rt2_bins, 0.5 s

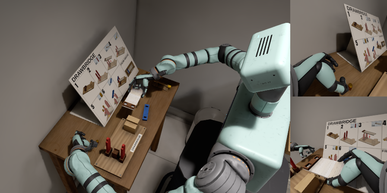R 484 -118 931, -9 77 -63, 99 12 1, 35, tips 13 6 104, 13 71 105, 5 37 53. L 559 157 859, -12 -73 -68, -99 17 -1, 22, tips 13 -15 91, 13 -63 92, 5 -37 62. Base. Camera 153 560 1842, 24 -58 -78, -88 -47 8

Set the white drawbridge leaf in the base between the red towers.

0 128 129 128 128 128 128 191 128 128 128 128 128 128 128 128 128 128 129 128 128 128 128 183 128 128 128 128 128 128 128 128 128 101 231 109
